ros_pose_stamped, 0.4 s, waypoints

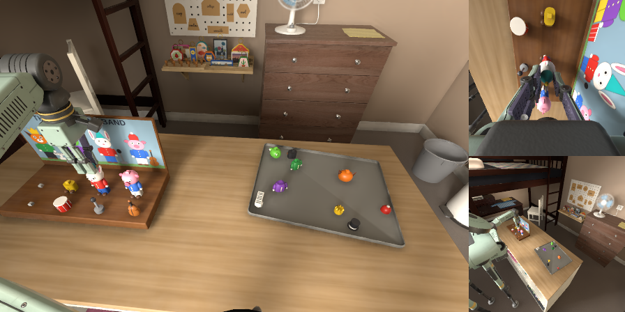R 635 430 937, 1 0 -100, 100 5 1, 22. Base. Head 5 42. Camera 239 7 1352, 74 6 -67, 9 -100 0
pose: {position: {x: 0.6354, y: 0.4298, z: 0.9369}, orientation: {x: 0.689, y: 0.724, z: 0.004, w: 0.001}}
gripper: {position: 0.0220}
base: {forward: 0.0000, left: 0.0000, turn_left: 0.000}
head: {pan: 0.086, tilt: 0.733}

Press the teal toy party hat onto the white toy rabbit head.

pose: {position: {x: 0.6353, y: 0.4301, z: 0.9334}, orientation: {x: 0.793, y: 0.609, z: 0.002, w: 0.000}}
gripper: {position: 0.0178}
base: {forward: 0.0001, left: 0.0002, turn_left: 0.000}
head: {pan: 0.101, tilt: 0.734}
